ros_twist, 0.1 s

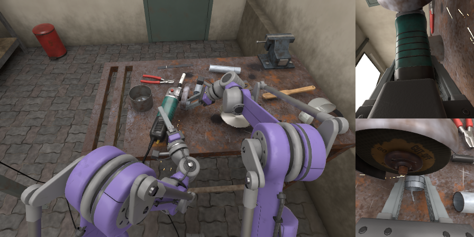R 587 -83 16, 23 66 -71, 94 -34 -1, 35. L 480 31 86, 94 35 5, 2 8 -100, 59. Camera 32 -5 665, 59 -4 -80, -7 -100 0

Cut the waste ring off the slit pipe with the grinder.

right_twist: {linear: {x: 0.000, y: 0.000, z: 0.000}, angular: {x: 0.00, y: 0.00, z: 0.00}}
right_gripper: {position: 0.026}
left_twist: {linear: {x: -0.008, y: 0.001, z: -0.003}, angular: {x: 0.00, y: 0.00, z: 0.00}}
left_gripper: {position: 0.050}
